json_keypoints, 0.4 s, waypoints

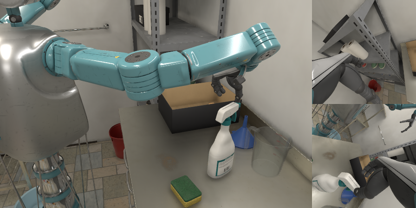R 263 -660 312, 32 -12 -94, 36 93 0, 48, tips 15 16 124, 21 78 125, 4 78 125. L 497 -23 574, 0 0 -100, -100 0 0, 96, tips 15 12 123, 21 -106 124, 4 -106 125. Camera -421 -840 640, 74 49 -46, 54 -84 -3
{"right": {"points": [224.1, -645.0, 424.3, 250.7, -691.3, 311.7, 275.0, -628.1, 311.8], "thumb": [15.4, 15.6, 124.0], "index": [21.1, 78.3, 125.1], "middle": [4.2, 78.3, 125.1]}, "left": {"points": [496.7, -22.9, 693.5, 438.6, -23.1, 573.6, 554.6, -22.9, 573.5], "thumb": [15.2, 11.9, 123.1], "index": [21.2, -105.7, 124.2], "middle": [4.1, -106.2, 125.3]}}

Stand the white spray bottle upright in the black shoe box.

{"right": {"points": [226.1, -644.6, 394.6, 253.2, -689.1, 281.9, 276.1, -630.0, 281.9], "thumb": [15.4, 16.8, 124.0], "index": [21.1, 75.3, 125.1], "middle": [4.2, 77.2, 125.1]}, "left": {"points": [496.4, -23.2, 692.7, 438.3, -23.3, 572.7, 554.3, -23.1, 572.6]}}
